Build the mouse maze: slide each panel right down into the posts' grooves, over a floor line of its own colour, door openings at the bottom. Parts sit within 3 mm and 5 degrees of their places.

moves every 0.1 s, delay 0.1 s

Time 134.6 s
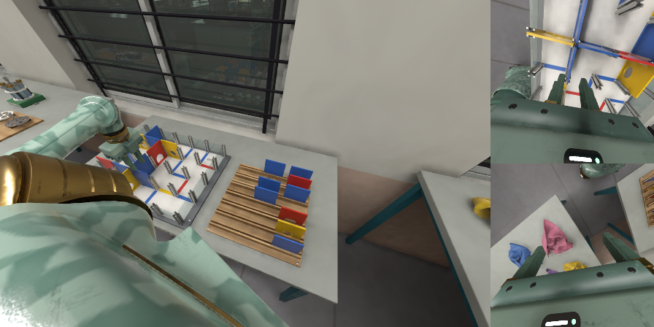C548 R634537227499600500424499565110e578514257 L405615353500600501535499594028e383566283 E541548

L546500504e503492523
L550499504e505490528
L552499504e507487532
L552499505e509479537
L551500505e511468541
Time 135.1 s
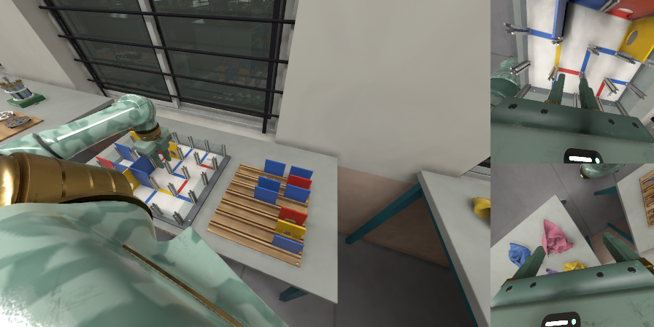C548 R634537227499600500424499565110e578514257 L433615356500600500535500594028e386558300 E541548

L551500504e516462544
L552499505e524465546
L552499505e530472545
L553500505
L553500505
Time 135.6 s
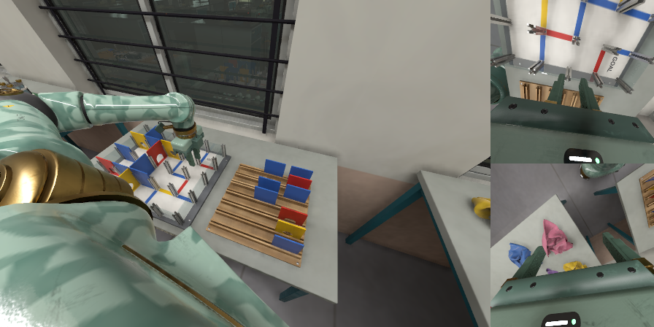C548 R634537227499600500424499565110e578514257 L458615358499600500535500594028e396543320 E541548

L553499506
L552499505
L553499505
L553499506
L552499506
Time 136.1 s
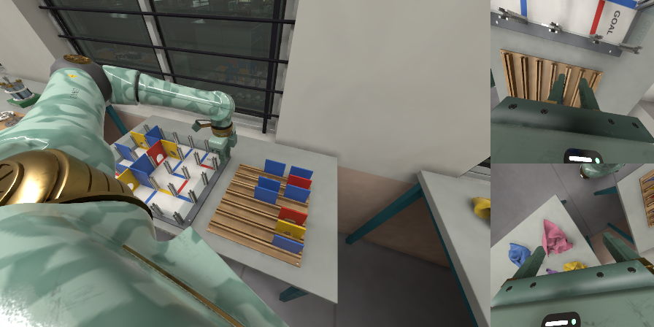C548 R634537227499600500424499565110e578514257 L487615360500600500535500594028e419535338 E541548

L552499506
L552499506
L552500505
L552501505
L549503505
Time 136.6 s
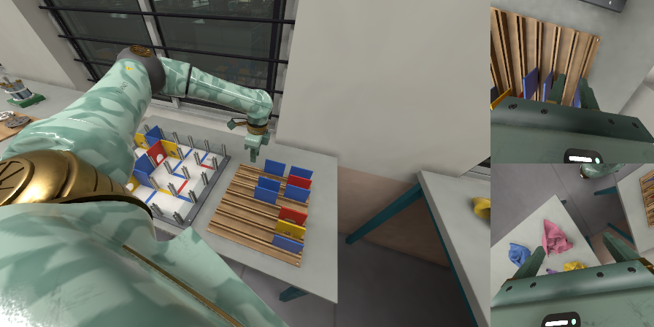C548 R634537227499600500424499565110e578514257 L515615363500600499535501594028e446534346 E541548

L541506505
L531506504
L520504503
L511502502
hold
